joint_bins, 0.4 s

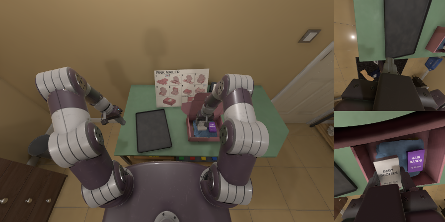R joints 7 36 34 87 1 23 -8, 448 -237 846, -1 1 -100, 0 -100 -1, 56. L joints 24 30 25 95 26 47 -45, 403 267 934, -8 -38 -92, 0 -92 38, 0. Torso joints 734. Base. Head 0 54. Camera 16 1 1600, 58 0 -81, 0 -100 0

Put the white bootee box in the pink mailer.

127 139 130 122 128 121 128 140 128 128 128 128 128 128 128 0 128 128 128 128 128 128
